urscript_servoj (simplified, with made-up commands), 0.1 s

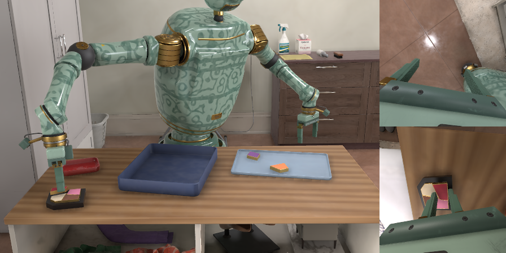R joints 96 107 -108 69 129 -65 88, 273 -743 677, 12 -5 -99, -89 43 -14, 28. L joints -30 55 17 113 73 -77 33, 286 491 512, 2 0 -100, 0 -100 0, 110. Torso joints 114. Camera 1398 -1224 1216, -72 63 -30, 67 75 -3
right: servoj([1.6815, 1.8655, -1.8852, 1.1993, 2.2502, -1.1363, 1.5378])
right: rq_move(191)
left: servoj([-0.5243, 0.9673, 0.2939, 1.9683, 1.2659, -1.3415, 0.5744])
left: rq_move(0)
set_torso([0.114])

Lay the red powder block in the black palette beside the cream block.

right: servoj([1.6836, 1.8554, -1.9026, 1.1914, 2.2546, -1.1192, 1.5288])
right: rq_move(196)
